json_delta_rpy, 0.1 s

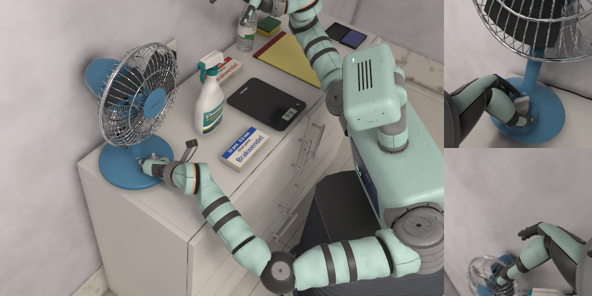R 499 -297 415, 80 58 -17, 60 -77 22, 81, tips 13 -10 103, 18 89 104, 3 90 105. L 699 -154 52, -2 -80 -61, -100 3 0, 29, tips 13 -10 105, 12 -68 105, 5 -37 61. Camera 697 646 982, -15 -66 -74, -99 15 7

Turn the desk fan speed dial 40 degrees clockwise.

{}
